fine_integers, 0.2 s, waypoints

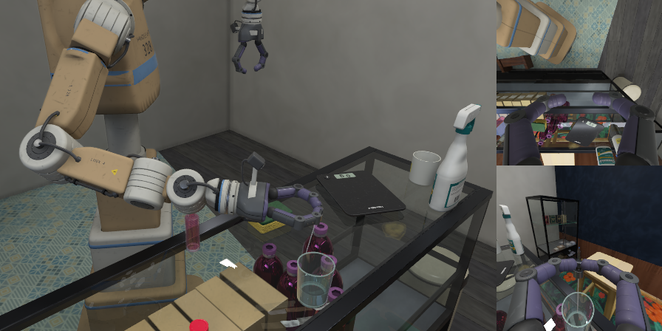R 407 -663 199, 96 -26 -7, -26 -97 0, 4, tips 0 -11 129, 0 10 130. L 396 21 262, 0 0 -100, 82 58 0, 36, tips 0 27 130, 0 -26 130. Camera 170 -1243 585, 16 88 -45, 99 -17 2
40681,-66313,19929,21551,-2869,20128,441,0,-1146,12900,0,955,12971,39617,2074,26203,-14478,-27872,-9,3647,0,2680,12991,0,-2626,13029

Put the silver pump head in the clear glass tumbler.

40683,-66313,17929,21578,-2735,20214,0,0,-640,12619,0,121,12502,39605,2066,26193,-14329,-27977,-2,3701,0,2754,13014,0,-2636,13020
